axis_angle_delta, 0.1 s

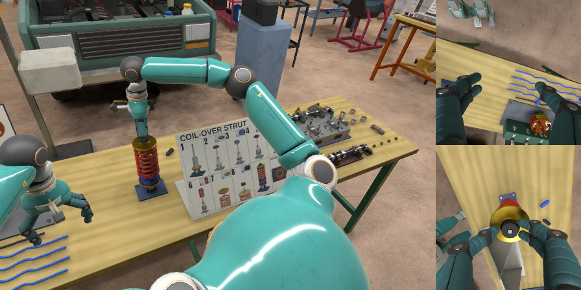R 572 -36 272, -1 1 -100, 87 -50 -1, 32, tips 0 -25 145, 12 24 147, -12 25 147. L 419 291 263, 2 0 -100, 9 100 0, 92, tips 0 55 146, 12 -53 147, -12 -54 147. Base. Camera -79 326 850, 51 -57 -64, -71 -70 6

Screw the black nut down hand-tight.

right position: -0.1 -0.1 0.0; rotation: 0.00 0.00 1.00 25.5; gripper: 3.2; thumb: 0.0 0.0 0.0; index: 0.0 0.0 0.0; middle: 0.0 0.0 0.0
left position: 0.0 0.0 0.0; gripper: 9.2; thumb: 0.0 0.0 0.0; index: 0.0 -0.1 0.0; middle: 0.0 0.0 0.0
base: 0.0 0.0 0.0
